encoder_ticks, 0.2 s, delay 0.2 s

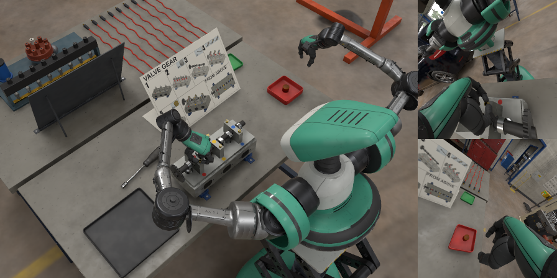R joints 114 87 -79 114 -103 86 -140, 473 -400 250, 0 0 -100, 97 -25 0, 23, tips 15 21 125, 15 73 125, 6 44 74, -10 40 66, -21 39 59. L joints 120 53 -108 96 139 -96 -101, 417 192 157, 0 0 -100, 80 60 0, 0, tips 19 -35 107, 19 -56 108, 7 -45 62, -10 -43 56, -22 -42 51. Torso joints 224. Base. Camera -263 698 1404, 47 -38 -80, -65 -76 -2
3349,3035,1145,3346,878,3025,456,23,15,21,125,15,73,125,6,44,74,-10,40,66,-21,39,59,3419,2646,814,3138,3631,960,897,0,19,-35,107,19,-56,108,7,-45,62,-10,-43,56,-22,-42,51,224,0,0,2048

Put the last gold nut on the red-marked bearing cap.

3348,3034,1144,3345,879,3025,456,23,15,21,125,15,73,125,6,44,74,-10,40,65,-21,39,60,3409,2626,820,3122,3627,933,864,0,20,-43,103,21,-48,103,7,-45,62,-10,-43,55,-21,-42,51,225,0,0,2048
